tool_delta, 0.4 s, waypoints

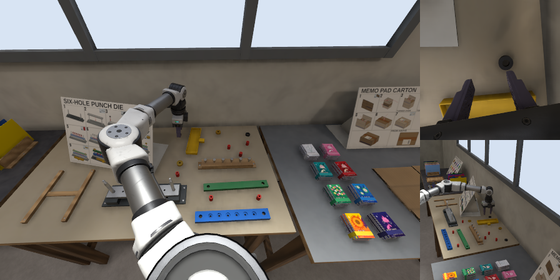R -161 555 622, -9 100 -1, -3 1 100, 50. Base. Camera 612, 0 71 71, 100 0 0

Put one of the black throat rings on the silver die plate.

R508530514499499500500 B500500500
